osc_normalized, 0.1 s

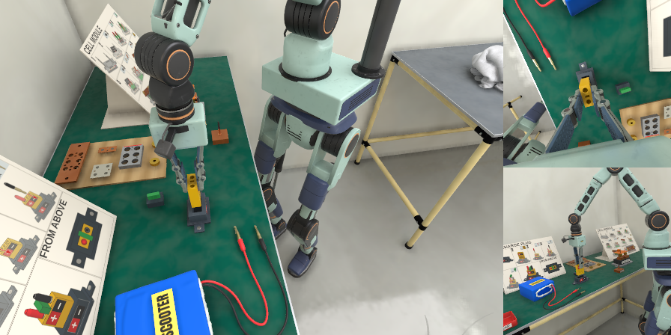R 478 47 113, 1 0 -100, 82 -57 1, 20. Base. Camera 678 444 585, -49 -50 -71, -71 70 -1

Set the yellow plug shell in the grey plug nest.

[0.003, -0.002, -0.001, 0.000, 0.000, 0.000, 0.87, 0.000, 0.000, 0.000]
